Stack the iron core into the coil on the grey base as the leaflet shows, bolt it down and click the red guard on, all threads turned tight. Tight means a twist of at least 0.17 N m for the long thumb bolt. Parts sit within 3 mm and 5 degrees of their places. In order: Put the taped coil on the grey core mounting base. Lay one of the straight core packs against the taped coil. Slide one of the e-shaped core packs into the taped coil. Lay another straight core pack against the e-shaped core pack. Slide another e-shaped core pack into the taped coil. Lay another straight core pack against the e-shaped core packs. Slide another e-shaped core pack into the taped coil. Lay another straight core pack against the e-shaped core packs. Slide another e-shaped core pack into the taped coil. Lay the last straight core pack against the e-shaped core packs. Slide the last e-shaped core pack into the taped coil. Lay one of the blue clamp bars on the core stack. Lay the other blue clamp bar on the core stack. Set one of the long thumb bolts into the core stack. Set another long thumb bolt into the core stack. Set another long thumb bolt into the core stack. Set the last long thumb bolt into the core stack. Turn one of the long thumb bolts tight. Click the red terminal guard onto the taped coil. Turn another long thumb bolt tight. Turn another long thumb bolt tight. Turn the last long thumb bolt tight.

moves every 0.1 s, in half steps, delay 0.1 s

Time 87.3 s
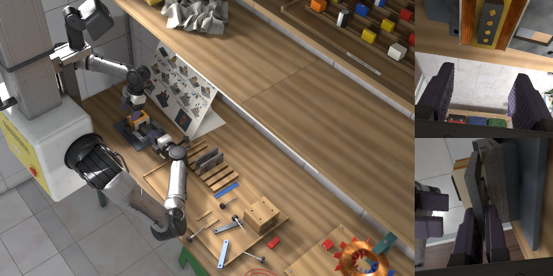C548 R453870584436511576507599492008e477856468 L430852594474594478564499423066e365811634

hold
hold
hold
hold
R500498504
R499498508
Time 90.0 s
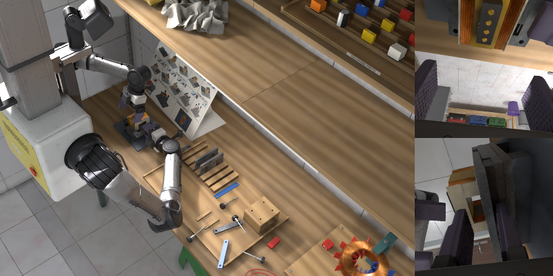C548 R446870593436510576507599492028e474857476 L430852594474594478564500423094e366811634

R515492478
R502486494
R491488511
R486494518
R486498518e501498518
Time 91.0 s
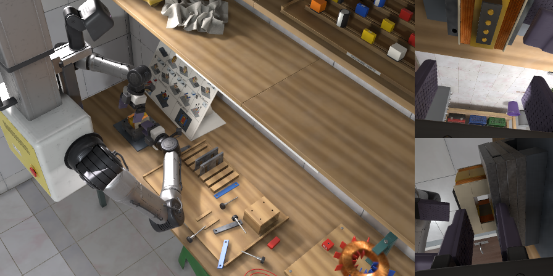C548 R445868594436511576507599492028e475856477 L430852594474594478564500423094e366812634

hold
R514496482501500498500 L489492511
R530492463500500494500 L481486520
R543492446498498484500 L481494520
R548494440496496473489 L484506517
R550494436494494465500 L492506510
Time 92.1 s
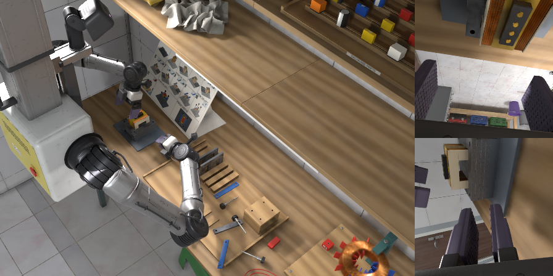C548 R465865569441540570546588488017e496841455 L426852599474594478564499423094e361810635

R555498432494486465500
R556500430492486467500
R558500431491486468500
R560502431492484467500
R560504431489482468500
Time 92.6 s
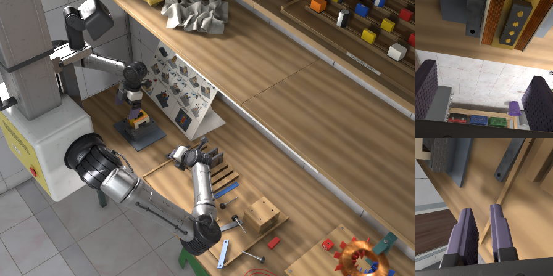C548 R480865549450562560572568490017e505827441 L426851599474594478564500423094e361810635

R562506432489480470500
R562506432489480470500
R563508430489480470500
R562508430488480471500
R564508431488478471500
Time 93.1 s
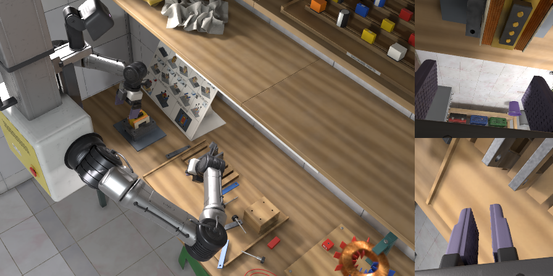C548 R497866530462581545590543500017e508815430 L426851599474594478564500423094e361810635

R564506433485478472500
R564506433484478474500
R562508430484476474500
R563508430484476476500
R564506431484476476500
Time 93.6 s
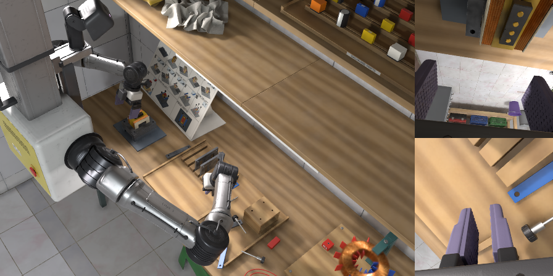C548 R515868512477594527597520516017e509805422 L426851599474594478564500423094e361810635

R564506431481476477500e500470483
R564506431480474479500
R564504433480474479500
R561506434480476481500
R555504438481478484500
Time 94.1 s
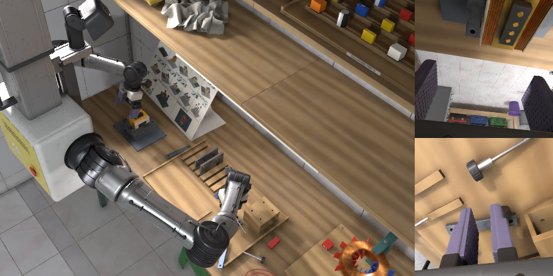C548 R532870493493600506593504537017e509798417 L426851599474594478564500423094e361810635

R545502453486482486500
R531502467489488489500
R516502483493494495500
hold
hold
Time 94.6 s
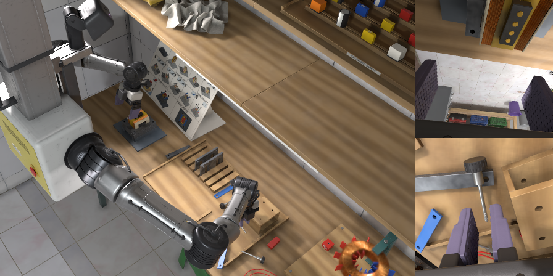C548 R543871481503600494587500550017e508796415 L426851599474594478564500423094e361810635

hold
R491516511500504500500
R485532520500510500500
R487540516
R495540507 L499500502
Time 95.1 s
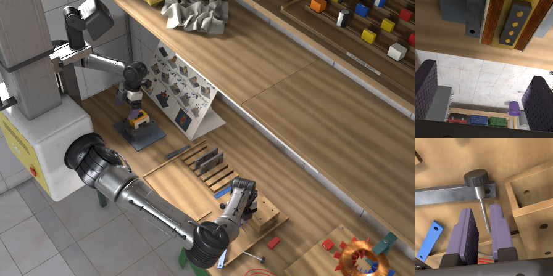C548 R541875484503600494589500546017e508799417 L426851599474594478564500423094e361810635

R500534500
R501524498
hold
R500504500
R500502500500500500483
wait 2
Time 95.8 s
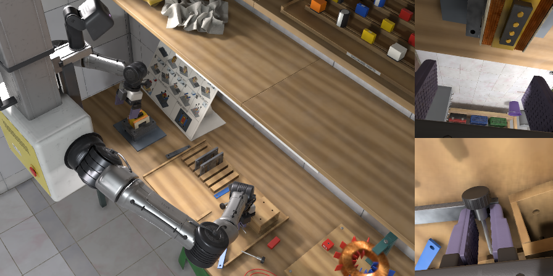C548 R541881484503600494589500546017e508802419 L426852599474594478564500423094e361810635

hold
hold
hold
R499498502
R497480503
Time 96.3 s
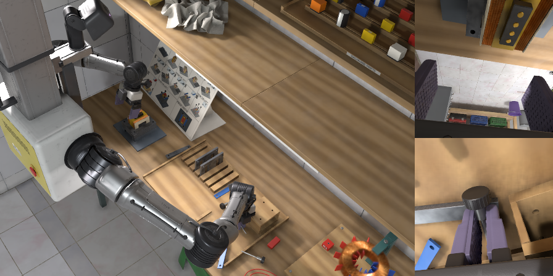C548 R541881484503600494589500546010e508802419 L426852599474594478564500423094e361810635

R490460509502498501500
R466460532505494504500
R441474556509490506500
R422486570510486508500
R416492574510486508500e509520527
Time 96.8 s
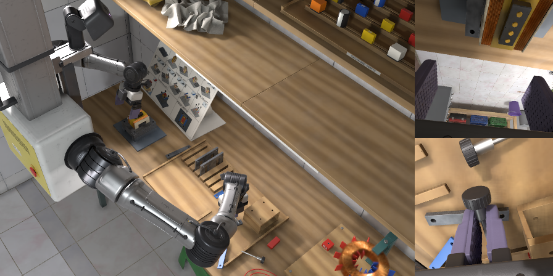C548 R531874493501600498586500551010e509801419 L426852599474594478564500423094e361810635

R418500575510486506500e510526534
R421508574510486506500
R426518567510488508500
R436526558510488506500
R459534537507492503500
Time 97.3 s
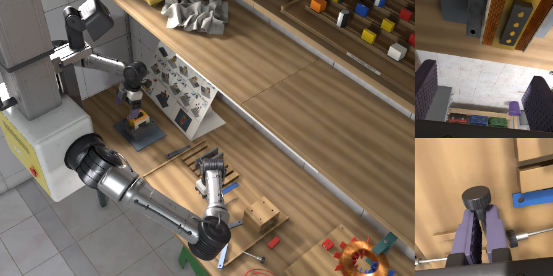C548 R510876512494600507579501561010e511809428 L426851599474594478564500423094e361810635

R483536517504496501500
R497528503
R498518499500500500512
R500508500
hold
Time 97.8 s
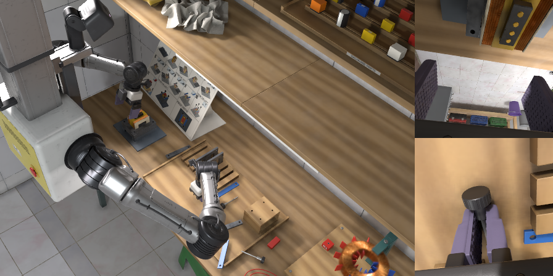C548 R506883516492599509577500564010e509815432 L426852599474594478564500423094e361810635

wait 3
R500500500
hold
hold
R501478498
R501456496500504500500
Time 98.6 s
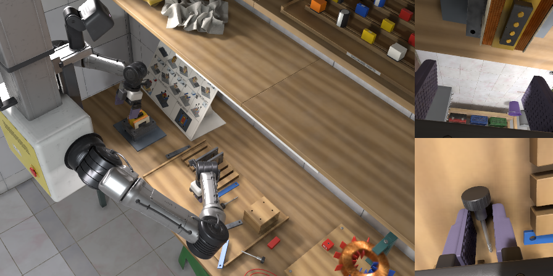C548 R506883516492599509577500564022e509816432 L426852599474594478564500423094e361810636

R506458491497516501500
R508472486497528503514
R509482482497534503500
R509488478495536502500
R512494477496536500500
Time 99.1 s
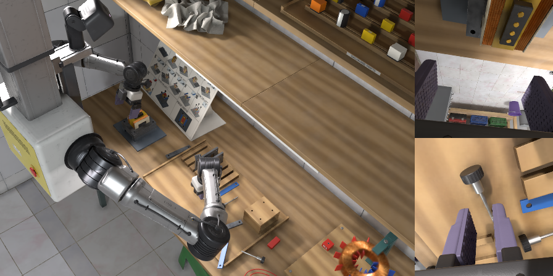C548 R507874512493599509589502546022e510811429 L426852599474594478564500423094e361810636

R512498475496536500500
R512498475496536500500
R514498476497536501500
R514500476497536503500
R513502473495536502500
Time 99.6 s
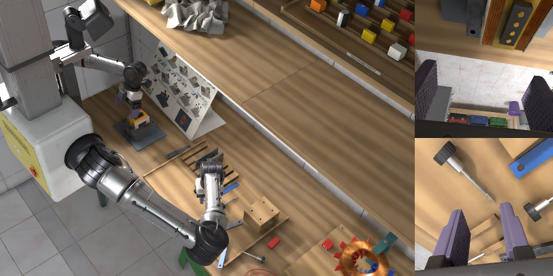C548 R511873505495600507599504513036e509808423 L426852599474594478564500423094e361810635

R513502473496536500500
R515502474496536499500
R515502474497536501500
R514502476497536501500
R515502474496536500500
